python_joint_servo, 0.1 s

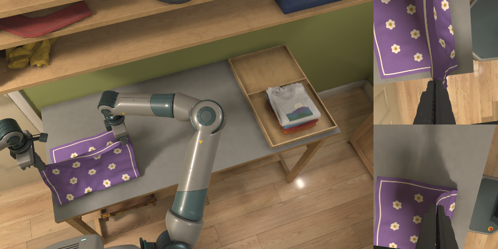R joints 125 34 -114 106 -61 81 -30, 547 -169 1013, -4 0 -100, -100 -5 4, 3. L joints 119 36 -102 108 116 -89 -18, 530 156 1024, -4 0 -100, -100 -4 4, 2. Torso joints 595. Base. Camera -92 -237 2191, 47 -14 -87, -30 -95 -1
right.servo_j([2.190, 0.593, -1.997, 1.852, -1.057, 1.416, -0.526])
right.gripper.move(0.003)
left.servo_j([2.076, 0.621, -1.782, 1.887, 2.028, -1.546, -0.313])
left.gripper.move(0.002)
torso.move(0.595)
base.move(0.000, 0.000, 0.000)

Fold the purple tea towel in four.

right.servo_j([2.201, 0.599, -1.995, 1.869, -1.054, 1.417, -0.514])
right.gripper.move(0.000)
left.servo_j([2.085, 0.626, -1.779, 1.905, 2.033, -1.545, -0.299])
left.gripper.move(0.004)
base.move(0.023, 0.001, 0.000)
